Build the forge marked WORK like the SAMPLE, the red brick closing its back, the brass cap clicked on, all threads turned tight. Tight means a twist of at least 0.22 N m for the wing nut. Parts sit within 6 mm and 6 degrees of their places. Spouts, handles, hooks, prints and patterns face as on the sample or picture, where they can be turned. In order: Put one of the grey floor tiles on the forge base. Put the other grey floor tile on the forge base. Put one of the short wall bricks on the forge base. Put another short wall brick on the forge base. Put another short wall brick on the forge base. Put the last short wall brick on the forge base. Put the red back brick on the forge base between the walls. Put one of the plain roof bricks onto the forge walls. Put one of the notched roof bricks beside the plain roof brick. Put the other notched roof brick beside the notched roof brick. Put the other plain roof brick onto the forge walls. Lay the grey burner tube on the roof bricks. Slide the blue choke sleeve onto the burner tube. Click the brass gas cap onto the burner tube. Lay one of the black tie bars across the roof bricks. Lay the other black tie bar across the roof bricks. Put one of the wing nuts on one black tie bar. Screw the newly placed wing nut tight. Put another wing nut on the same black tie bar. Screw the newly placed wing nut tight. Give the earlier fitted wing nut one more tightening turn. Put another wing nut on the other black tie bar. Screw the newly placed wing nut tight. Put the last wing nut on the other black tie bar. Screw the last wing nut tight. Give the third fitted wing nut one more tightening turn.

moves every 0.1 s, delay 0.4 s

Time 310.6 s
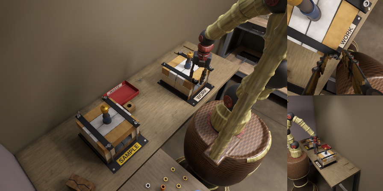C548 R580699467499600501599501488046e604555399

hold
hold
R499499500
hold
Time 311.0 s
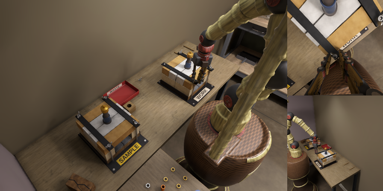C548 R581699467499600501599501511022e605555398

hold
hold
R501499500500525500481
R501499500499550500500
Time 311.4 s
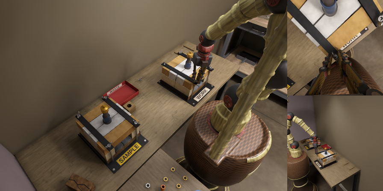C548 R580699467499600501599501511018e605555398

R500499499499562500500
R500498499500563500500
R500498499500563500500
R501498500500563500500
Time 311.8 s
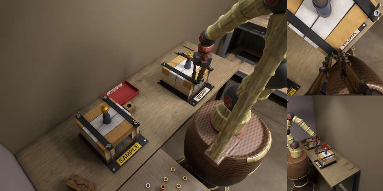C548 R580699467499600501599501489018e605555398

R501499499499563500500
R501499499499563500500
R501499499499563501500
R501498498499563501500
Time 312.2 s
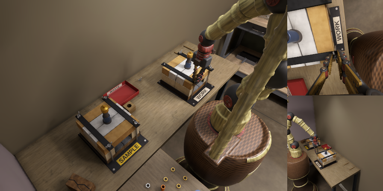C548 R580699467499600501553502415014e605555398

R501498498499563501500
R501498498499563500500
R501498498499563500500
R500498498499564501500
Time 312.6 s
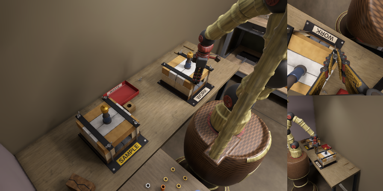C548 R580699468499600501467501406013e605554399

R500498498499564501500
R500498498499563501500
R500498498499563501500
R500498498499563501500
